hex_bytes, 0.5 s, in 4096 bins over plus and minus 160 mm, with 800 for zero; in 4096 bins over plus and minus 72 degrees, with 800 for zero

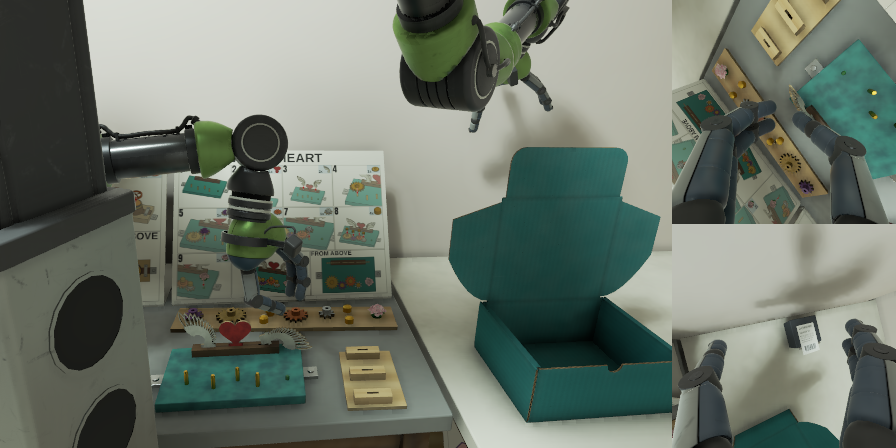R 356 115 1028, 34 81 48, 93 -37 -5, 126, tips 0 -75 146, 12 74 147, -12 74 147. L -65 355 669, 35 91 23, -60 41 -69, 18, tips 0 18 146, 12 -17 146, -12 -17 147. Base. Camera 463, 1 33 94, 100 -3 0

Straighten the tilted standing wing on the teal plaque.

8008008008008008000008008008008008008008008008008467E48A471E673510DB2800800800800800800800800800800800800
